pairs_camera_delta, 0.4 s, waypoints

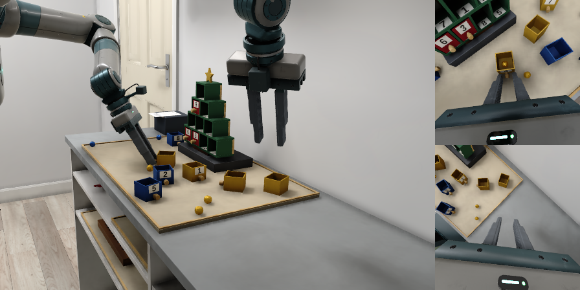R 102 -16 786, 13 81 58, 91 14 -39, 34. L -196 44 1216, 47 85 22, -1 26 -97, 28. Base. Camera 395, 3 -96 -26

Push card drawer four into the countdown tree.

R: position x=+0 y=+0 z=+0 | L: position x=+0 y=+0 z=+0 rotation rx=+0.0 ry=+0.0 rz=+0.1 grip=-28 | base forward=+0 left=+0 turn_left=+0.0
